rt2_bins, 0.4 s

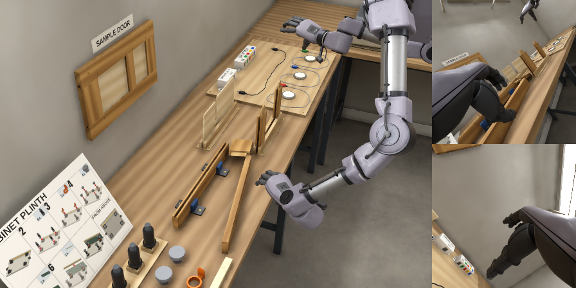R 391 -295 1224, 57 -59 -57, 76 12 64, 96, tips 15 -12 123, 26 105 124, 5 106 125, -16 106 122, -40 102 103. L 246 350 990, 45 -42 -79, -57 54 -61, 54, tips 14 -12 124, 24 -81 125, 5 -82 125, -14 -81 122, -35 -82 109. Base. Camera -31 1452 2010, 32 -74 -60, -92 -40 1

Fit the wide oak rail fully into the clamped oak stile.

0 128 128 128 128 128 128 0 128 128 128 128 128 128 128 128 128 128 128 128 128 128 128 128 128 128 128 128 128 110 128 128 128 128 128 128 128 128 128 128 128 128 128 128 128 132 135 103
